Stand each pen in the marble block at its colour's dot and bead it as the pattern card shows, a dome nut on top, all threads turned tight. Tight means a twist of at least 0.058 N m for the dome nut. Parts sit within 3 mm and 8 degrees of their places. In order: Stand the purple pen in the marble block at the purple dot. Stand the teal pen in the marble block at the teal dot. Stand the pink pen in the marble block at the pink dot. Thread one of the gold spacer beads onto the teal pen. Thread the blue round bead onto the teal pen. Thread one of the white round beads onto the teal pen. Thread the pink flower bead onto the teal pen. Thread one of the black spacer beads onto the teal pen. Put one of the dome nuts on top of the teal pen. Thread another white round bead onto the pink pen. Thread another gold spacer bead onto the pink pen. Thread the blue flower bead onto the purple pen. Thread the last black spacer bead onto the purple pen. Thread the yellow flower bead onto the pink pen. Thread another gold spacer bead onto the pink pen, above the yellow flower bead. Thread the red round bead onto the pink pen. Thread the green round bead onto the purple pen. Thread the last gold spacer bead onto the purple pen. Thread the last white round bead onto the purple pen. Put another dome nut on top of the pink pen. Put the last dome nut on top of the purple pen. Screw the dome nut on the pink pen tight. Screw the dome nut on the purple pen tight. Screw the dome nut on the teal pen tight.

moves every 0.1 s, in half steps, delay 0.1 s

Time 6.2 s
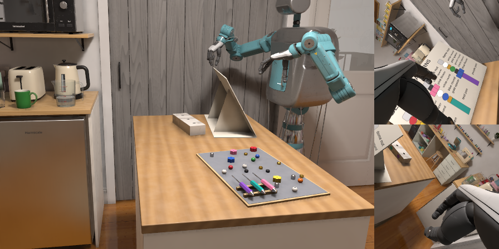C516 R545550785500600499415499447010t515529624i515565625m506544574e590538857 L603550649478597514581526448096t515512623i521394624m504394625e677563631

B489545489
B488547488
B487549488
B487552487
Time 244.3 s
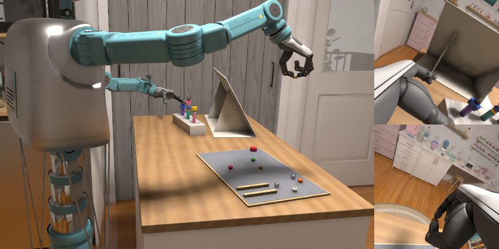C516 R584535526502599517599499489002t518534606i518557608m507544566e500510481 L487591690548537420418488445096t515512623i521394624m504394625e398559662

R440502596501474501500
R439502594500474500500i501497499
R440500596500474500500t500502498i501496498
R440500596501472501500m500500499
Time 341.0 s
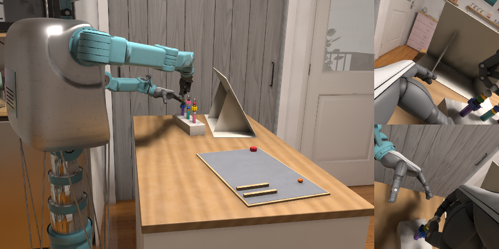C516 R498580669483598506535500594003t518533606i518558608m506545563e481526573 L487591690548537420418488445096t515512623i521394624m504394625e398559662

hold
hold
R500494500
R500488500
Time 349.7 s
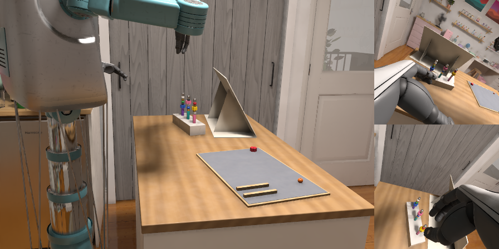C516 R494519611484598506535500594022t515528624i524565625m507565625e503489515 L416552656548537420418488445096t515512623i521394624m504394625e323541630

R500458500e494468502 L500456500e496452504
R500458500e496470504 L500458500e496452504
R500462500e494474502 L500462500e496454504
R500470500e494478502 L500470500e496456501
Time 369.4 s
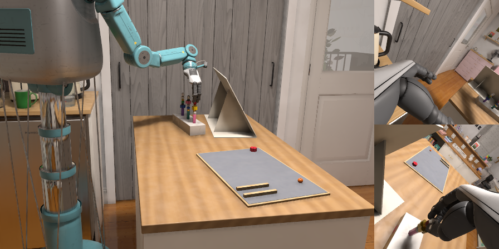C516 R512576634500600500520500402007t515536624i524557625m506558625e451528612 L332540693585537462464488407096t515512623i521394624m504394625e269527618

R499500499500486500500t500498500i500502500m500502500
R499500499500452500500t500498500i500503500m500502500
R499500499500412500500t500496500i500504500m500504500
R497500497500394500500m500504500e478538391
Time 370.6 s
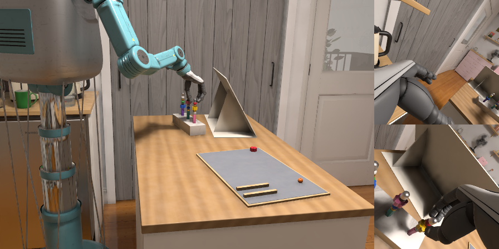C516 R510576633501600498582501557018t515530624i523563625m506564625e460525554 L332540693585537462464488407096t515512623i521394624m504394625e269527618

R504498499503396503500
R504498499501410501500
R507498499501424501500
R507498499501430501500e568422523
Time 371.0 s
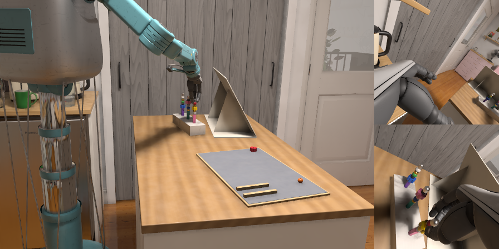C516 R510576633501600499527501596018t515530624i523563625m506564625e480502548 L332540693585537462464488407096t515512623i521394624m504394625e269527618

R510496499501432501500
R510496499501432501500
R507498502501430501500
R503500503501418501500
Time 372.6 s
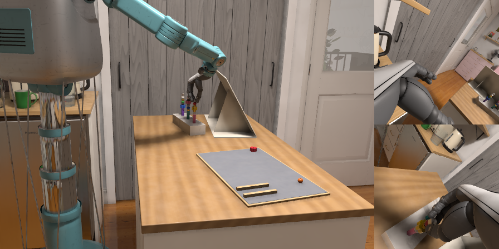C516 R512576633500600500435500576009t515535624i524560625m506559626e487503567 L332540693585537462464488407096t515512623i521394624m504394625e269527618

R500500500500514500500t501510497i499496499m500495498
R499502499500550500500t502518493i498492497m499492496
R499502499499584499500t502519493i498490497m499491496
R497500497500588500500i498490496
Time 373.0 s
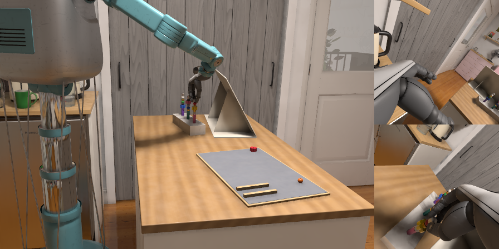C516 R512576633501600499464501593004t515539623i523559625m506556624e486501558 L332540693585537462464488407096t515512623i521394624m504394625e269527618

R499500499501578499500t502515494m500493497
R499500501501570499500t502514495e492482464
R496500504501568501500t502513495i499492497m500495498e471522467
R497500503501570501500m500495498
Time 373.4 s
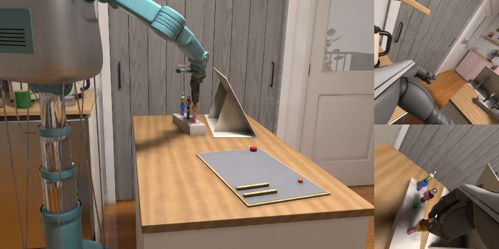C516 R511576633500600499517501598003t515538623i523558625m506556624e483499549 L332540693585537462464488407096t515512623i521394624m504394625e269527618

R499500501500572500500t502512496i499493498e432580483
R500500500501584499500t502511496
R501500501500600500500i498494498m500496498
R500500503499608499500t502510497
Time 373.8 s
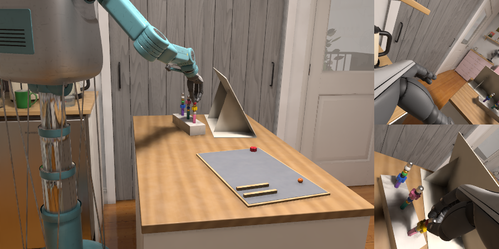C516 R511576633499600500571500570004t514538623i524558625m506556624e466518549 L332540692585537462464488407096t515512623i521394624m504394625e269527618

R500500503499610499500t502509497
R498500504499612499500i499494498
R498500504499612501500m500497499e449550620
R497500505499610501500
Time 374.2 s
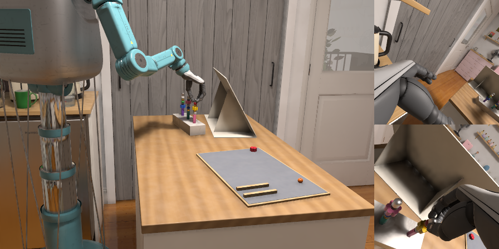C516 R511576633499600501600501497004t515538623i524558625m506556624e450534570 L332540693585537462464488407096t515512623i521394624m504394625e269527618

R498500504497610500500
R498500504497610500500t502509497
R500500506499610501500e509480625
R500500506499610501500
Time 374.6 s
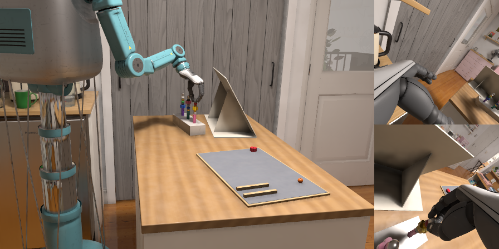C516 R511576634500600501566501425004t515538623i524558625m506556625e447534596 L332540693585537462464488407096t515512623i521394624m504394625e269527618

R500500503499608501500
R497498505497576503500
R497498505497534503500
R499498501t502507498i499495498
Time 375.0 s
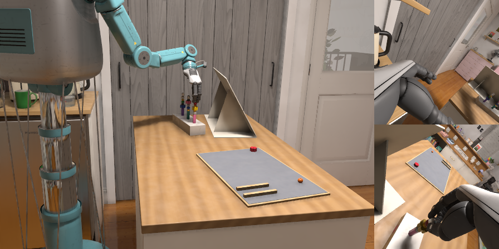C516 R511576634499600500518500402004t515538623i524558625m506556625e452527612 L332540693585537462464488407096t515512623i521394624m504394625e269527618

Rt502504499i499496499m500499500
hold
Ri499497499
R500500500500498500500t500502499i500498499
R500500500501494499500t499500500i500500499m500500499
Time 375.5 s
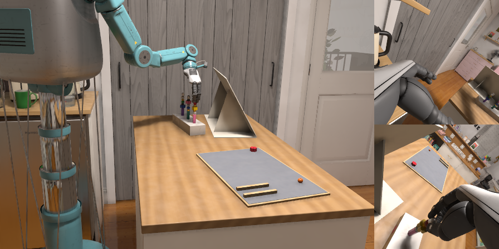C516 R511576634499600500518500402005t515537624i524559625m506557625e452527612 L332540693585537462464488407096t515512623i521394624m504394625e269527618

R500500500503492500500t500499500i500501500m500501500
R500500500501490501500t500498500i500502500m500502500
R500500500500460500500t500498500i500503500m500503500
R500500500499420499500t500497500i500504500m500504500
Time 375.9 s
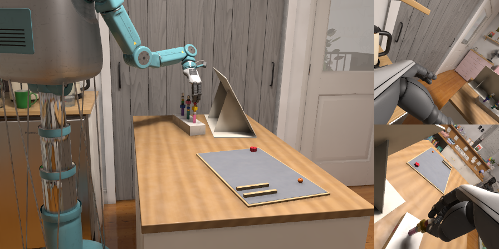C516 R511576634499600501526501403009t514535624i524560625m506558625e450530608 L332540693585537462464488407096t515512623i521394624m504394625e269527618

R497500497500396500500t500497500i500503500m500505500
R497500497500390500500t501497500i500501500
R497500497500388500500t501497500
R499502499500390500500
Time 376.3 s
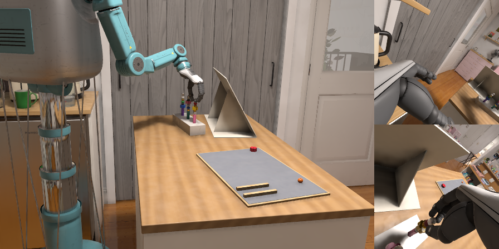C516 R511576634500600500585500447016t515532624i524563625m506563625e446536586 L332540692585537462464488407096t515512623i521394624m504394625e269527618

R500500497501390501500e525484371
R500500497501390501500
R500500497501390501500
R503500497503390500500i500501500
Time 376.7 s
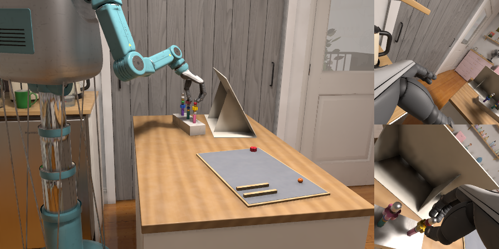C516 R511576633500600498597500526018t515530624i524563625m506563625e454530560 L332540693585537462464488407096t515512623i521394624m504394625e269527618

R504498499503392500500
R504498499503394503500
R504498499503404503500i500500501
R507498499501420501500
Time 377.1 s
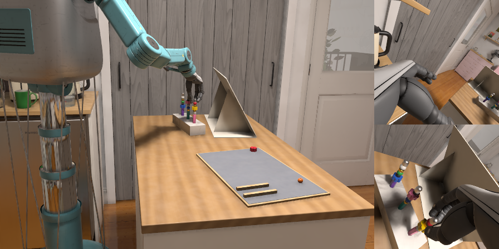C516 R510576633501600499549501587018t515530624i524564625m506563625e474510547 L332540692585537462464488407096t515512623i521394624m504394625e269527618

R507498499501430501500
R509498498501430501500
R510496499501430501500
R507496502501428501500
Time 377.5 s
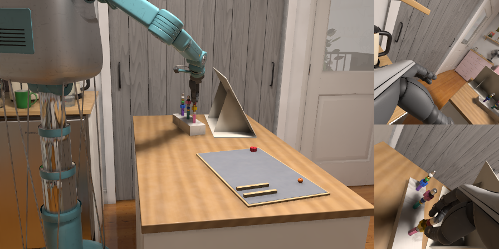C516 R511576633500600499497501600018t515530624i524564626m506563625e485499552 L332540693585537462464488407096t515512623i521394624m504394625e269527618

R504498502500416500500
R503500503500402500500
R503498503501420501500
R501496501500462500500
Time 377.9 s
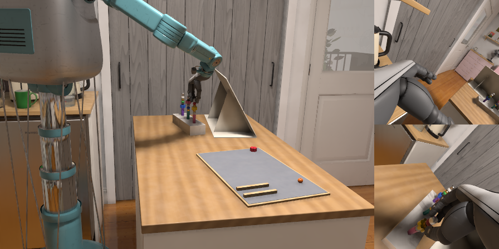C516 R512576633500600500439500579018t515530624i524564626m506563625e487503567 L332540693585537462464488407096t515512623i521394624m504394625e269527618

R501498499499490499500
hold
hold
R500502500
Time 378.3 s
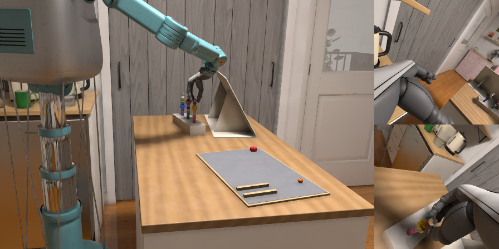C516 R512576633500600500431500573018t515530624i524564626m506563625e487503569 L332540692585537462464488407096t515512623i521394624m504394625e269527618

hold
Rt500502501i500495500m501498501
R500500500500504500500t500503501i500494500m501496501
R500500500500506500500t500504500i500494499m500495500
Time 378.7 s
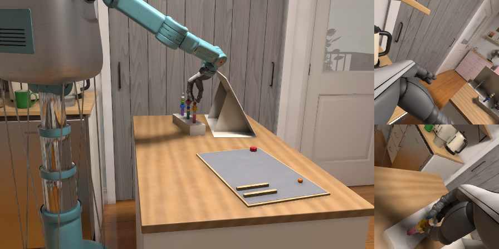C516 R512576633500600500432500573016t515531624i524562626m506563626e487503568 L332540693585537462464488407096t515512623i521394624m504394625e269527618

R500500500500508500500i500498500m500498500
R500500500500508500500t500507498i499496499m500496498
R501500499500506500500t500502500i500499500m500498500
R500500500500516500500t500503499i499498499m500497499
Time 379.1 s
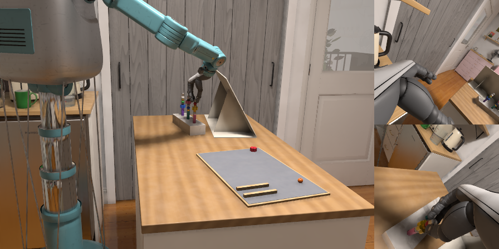C516 R512576633500600500436500577008t515535624i524557625m507559625e487503567 L332540693585537462464488407096t515512623i521394624m504394625e269527618

R500502500500554500500t501510497i499495498m499495498
R500502497499586499500t502516494i499493497m499492496
R497500497500590500500t501513495i499494498m499493497
R497500500503580500500t501512496i499494498m500493497
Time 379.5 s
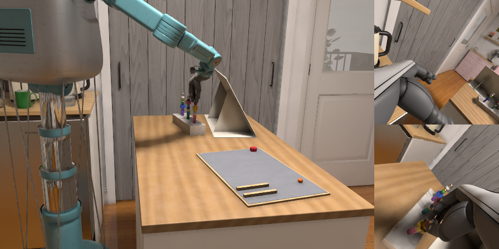C516 R512576633501600498474502597004t516537623i524556625m506558625e486499554 L332540693585537462464488407096t515512623i521394624m504394625e269527618

R497500503503574500500e480500459
R496498501500572500500e457540466
R496498501500574500500
R500500500501578499500
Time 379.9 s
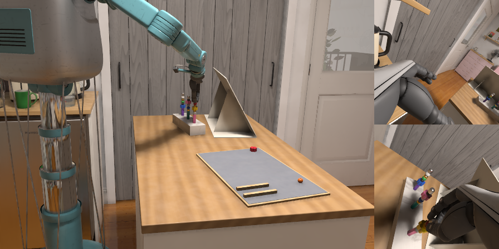C516 R511576633500600499528501596004t516537623i524555625m506558625e478505547 L332540693585537462464488407096t515512623i521394624m504394625e269527618

R501500501501590499500t500510496i499495498
R501500501499604499500t500510497i499496499m500494498
R500500503499610499500
R500500503499612499500
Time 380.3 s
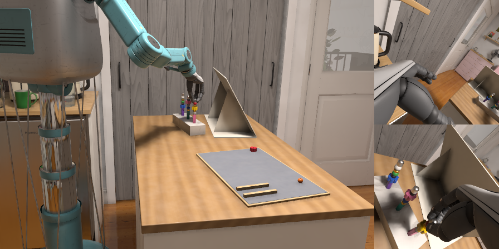C516 R511576633500600500582500557005t515537623i524555625m507558625e458526555 L332540692585537462464488407096t515512623i521394624m504394625e269527618

R500500503500612500500t500509497
R498500504499610501500t500508498i499497499m499495498
R500500506497610500500t500507498m499496498e474522630
R500500506497610500500t500506498i499498499
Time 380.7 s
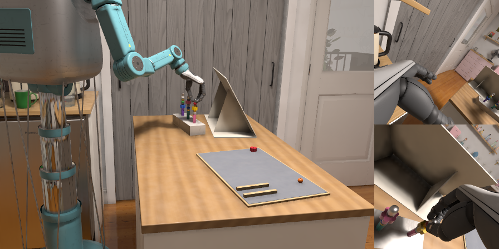C516 R511576633499600501598501479005t515536624i524555625m506558625e447536580 L332540693585537462464488407096t515512623i521394624m504394625e269527618

R500500506497610500500t500505498
R498500504499610501500
R500500503499610501500
R498500504499598501500t501508498m500496498
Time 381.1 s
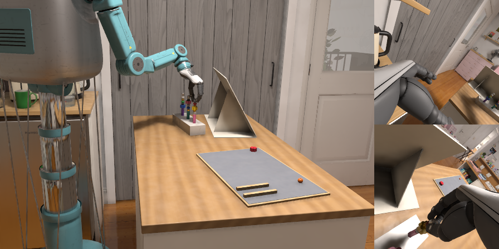C516 R511576634500600501552501414006t515536624i523555625m506557625e448531606 L332540693585537462464488407096t515512623i521394624m504394625e269527618

R497498505499558501500t501510497i499497499m500495498
R498498504499520501500t501511497i499496499
hold
Rt500509497
